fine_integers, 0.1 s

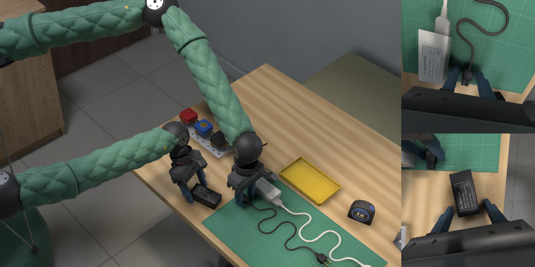R 809 391 21, 39 6 -92, 16 -99 0, 70. L 934 471 17, 9 -1 -100, -12 -99 0, 40. Camera 1457 -438 1310, -44 56 -70, 77 64 4
80915,39081,2056,-30373,-2463,-6212,7000,93447,47117,1682,31298,-1849,1471,4042

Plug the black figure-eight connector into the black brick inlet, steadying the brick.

80837,39069,2028,-30363,-2530,-6204,7000,93450,47126,1682,31302,-1855,1469,4042
